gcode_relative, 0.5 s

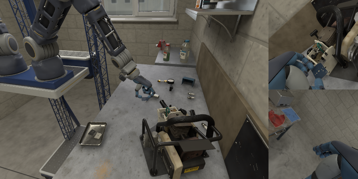R 538 106 555, 0 0 -100, 100 0 0, 81, tips 13 -10 103, 18 89 104, 3 90 105, -11 90 102. L 221 664 181, 17 4 -98, 21 -98 0, 16, tips 14 -20 90, 14 -59 91, 5 -37 56, -8 -35 51. Camera 772 761 566, -83 -22 -51, -25 97 -2

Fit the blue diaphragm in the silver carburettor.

T2 G91 G1 X6.5 Y81.9 Z13.1 A0.1 B0.0 C9.2 S12.9
